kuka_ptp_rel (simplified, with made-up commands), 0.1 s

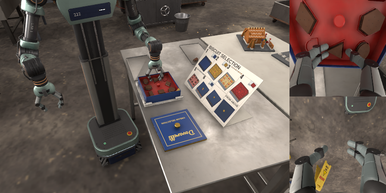R joints -1 27 113 29 -110 -79, 402 -340 153, 0 0 -100, 0 100 0, 50, tips 0 -34 145, 12 33 146, -12 33 146. L joints -19 15 114 14 -94 84, 317 294 51, 0 0 -100, -20 -98 0, 43, tips 0 29 145, 12 -31 147, -12 -31 147. Torso joints 904. Base. Camera 1267 -222 822, -69 32 -65, 44 90 -4

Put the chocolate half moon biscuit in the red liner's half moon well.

R: GRIP(49.4)
L: PTP_REL {A1 -0.01, A2 0.58, A3 2.00, A4 0.60, A5 -1.86, A6 0.75}
L: GRIP(41.4)
L: SET_index({index_x 0.0, index_y 2.3, index_z -0.3})
L: SET_middle({middle_x 0.0, middle_y 1.7, middle_z 0.4})
